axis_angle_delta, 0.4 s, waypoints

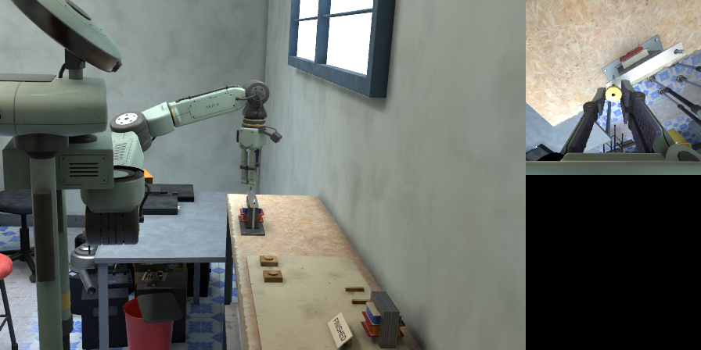R 623 354 130, 0 0 -100, -65 -76 0, 24. Base. Camera 201 -1258 531, 27 94 -23, 96 -26 5

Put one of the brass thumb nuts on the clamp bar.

position: 0.1 -0.2 -0.4; rotation: -0.10 -0.20 -0.97 0.2; gripper: 2.1
base: 0.0 0.0 0.0
